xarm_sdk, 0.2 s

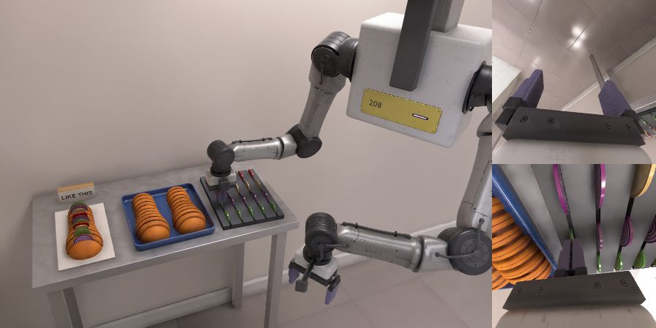R 256 -479 50, 0 0 -100, -85 53 0, 2. L 450 -3 106, 0 0 -100, 0 -100 0, 94. Camera 1164 311 917, -68 -51 -52, -62 78 4
right.set_servo_cartesian([255.8, -478.6, 50.3, 180.0, 0.2, -122.3])
right.set_gripper_position(15)
left.set_servo_cartesian([450.0, -3.0, 106.3, -180.0, 0.0, 0.0])
left.set_gripper_position(850)

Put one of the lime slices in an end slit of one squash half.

right.set_servo_cartesian([263.4, -489.2, 63.8, 180.0, 0.2, -116.7])
right.set_gripper_position(34)
left.set_servo_cartesian([450.0, -3.3, 106.3, -180.0, 0.0, 0.1])
